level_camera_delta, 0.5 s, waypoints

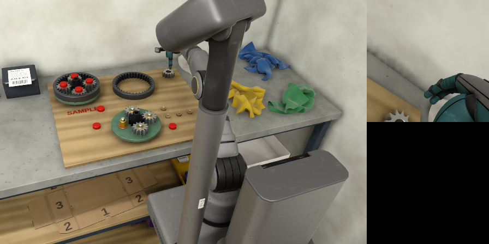R 11 721 1286, -2 99 15, -11 -15 98, 66, tips 13 0 105, 20 79 106, 6 79 106. Base. Camera 814, 6 63 77, 100 -10 0

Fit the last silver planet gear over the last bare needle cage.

R501565512503501500499t500500500i500500500m500500500 B500500500
